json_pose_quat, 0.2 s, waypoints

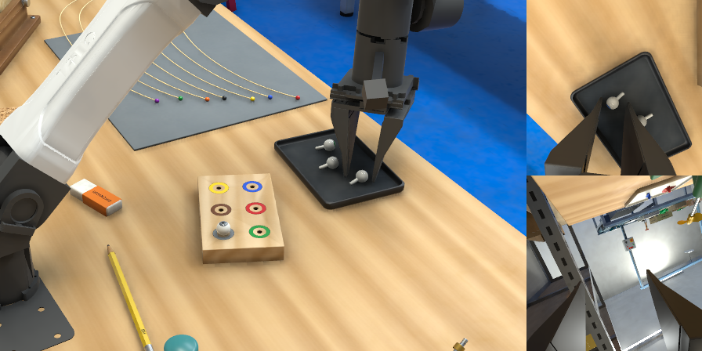R 271 -320 120, 94 27 -22, -24 96 15, 75. L 460 268 18, -13 -13 -98, -65 76 -1, 29. Camera -80 -358 548, 46 70 -55, 84 -54 2
{"right": {"position": [0.271, -0.320, 0.120], "rotation": [0.608, -0.049, 0.780, 0.138], "gripper": 0.075}, "left": {"position": [0.460, 0.268, 0.018], "rotation": [0.086, 0.345, -0.934, 0.038], "gripper": 0.029}}

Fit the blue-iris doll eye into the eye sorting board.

{"left": {"position": [0.460, 0.266, 0.020], "rotation": [0.086, 0.348, -0.933, 0.038]}}
